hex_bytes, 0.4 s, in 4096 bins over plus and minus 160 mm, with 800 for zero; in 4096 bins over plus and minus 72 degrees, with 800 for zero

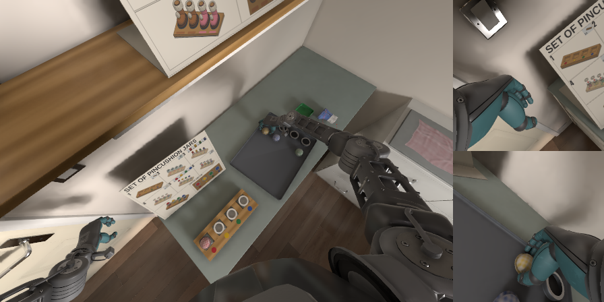R 249 843 473, 0 100 1, -82 0 57, 49, tips 15 15 125, 24 79 125, 7 79 126, -10 41 66. L -449 663 -69, -2 100 0, 58 1 -82, 29, tips 15 -25 124, 24 -69 125, 6 -69 126, -10 -40 66. Base. Head -19 69. Camera 872, 0 93 36, 100 0 0

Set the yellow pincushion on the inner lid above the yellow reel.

800800800800800800A938008738018017998007F6778800800800800800800800800800800B1B800800800800800800800800800800800800800800800800800
